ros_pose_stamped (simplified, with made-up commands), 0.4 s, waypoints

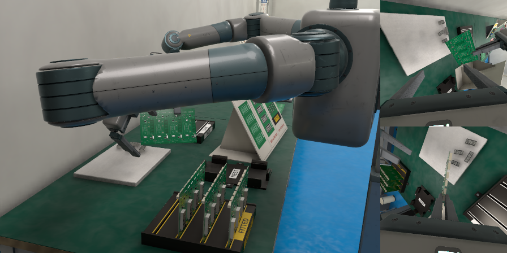R 584 -160 146, -29 40 -87, 51 -70 -50, 8. L 558 86 144, 1 -70 -71, 2 -71 70, 128. Base. Camera -68 1005 516, 44 -85 -30, -89 -46 1
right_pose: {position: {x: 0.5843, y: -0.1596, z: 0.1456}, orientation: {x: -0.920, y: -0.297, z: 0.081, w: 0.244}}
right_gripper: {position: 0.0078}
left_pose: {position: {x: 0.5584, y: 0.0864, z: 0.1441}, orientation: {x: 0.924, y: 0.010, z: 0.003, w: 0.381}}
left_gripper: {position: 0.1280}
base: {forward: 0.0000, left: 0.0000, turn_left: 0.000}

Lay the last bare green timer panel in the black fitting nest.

right_pose: {position: {x: 0.5204, y: -0.0688, z: 0.1406}, orientation: {x: -0.931, y: -0.075, z: 0.028, w: 0.355}}
right_gripper: {position: 0.0000}
left_pose: {position: {x: 0.5513, y: 0.0264, z: 0.1461}, orientation: {x: 0.925, y: 0.009, z: 0.003, w: 0.380}}
base: {forward: 0.0002, left: 0.0000, turn_left: 0.000}
